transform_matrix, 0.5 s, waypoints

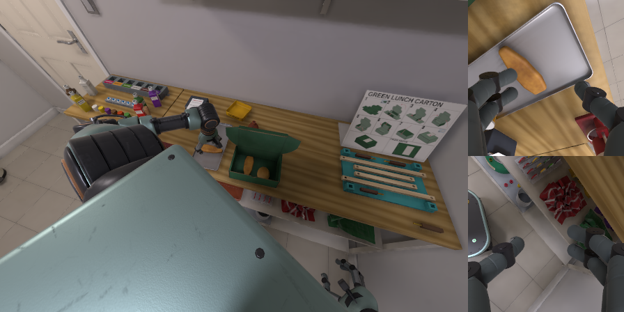R 317 -191 110, 45 40 -80, 89 -20 40, 47, tips 0 -33 145, 12 31 147, -12 32 146. L 341 474 120, 0 19 -98, -100 6 2, 63, tips 0 41 146, 12 -39 147, -12 -40 147. Base. Head 46 57. Camera 100 51 766, 38 39 -84, 71 -70 0
right matrix: -0.005 0.894 0.448 0.317 0.895 -0.196 0.400 -0.191 0.445 0.403 -0.799 0.110; gripper: 0.047; thumb: 0.000 -0.033 0.145; index: 0.012 0.031 0.147; middle: -0.012 0.032 0.146
left matrix: -0.064 -0.998 -0.004 0.341 -0.979 0.062 0.194 0.474 -0.194 0.016 -0.981 0.120; gripper: 0.063; thumb: 0.000 0.041 0.146; index: 0.012 -0.039 0.147; middle: -0.012 -0.040 0.147
base: 0.000 0.000 0.000
head: 0.795 0.992

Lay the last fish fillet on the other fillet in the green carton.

right matrix: -0.005 0.894 0.449 0.316 0.895 -0.196 0.400 -0.191 0.446 0.404 -0.799 0.110; gripper: 0.048; index: 0.012 0.031 0.146
left matrix: 0.302 -0.950 -0.086 0.373 -0.919 -0.314 0.240 0.507 -0.255 0.007 -0.967 0.102
